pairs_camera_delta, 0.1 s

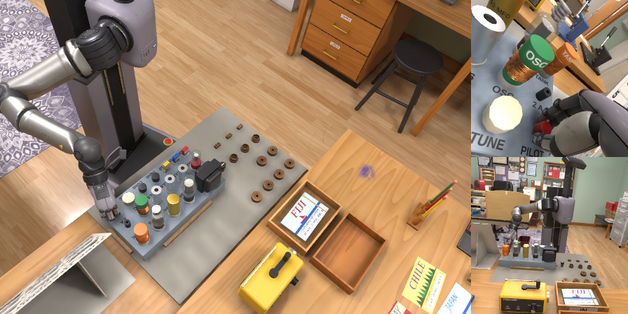R -348 153 1078, -10 56 82, 40 78 -48, 9, tips 12 28 104, 21 50 106, 5 50 105, -8 34 53. Base. Camera 1089, 11 -56 -82

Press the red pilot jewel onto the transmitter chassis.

position x=+1 y=-2 z=-4 rotation rx=-0.1 ry=+0.0 rz=+0.0 grip=-9 thumb thumb_x=+3 thumb_y=+17 thumb_z=-6 index index_x=-2 index_y=-11 index_z=-4 middle middle_x=+0 middle_y=-8 middle_z=-3 ring ring_x=+0 ring_y=+0 ring_z=-2 | base forward=+0 left=+0 turn_left=+0.0
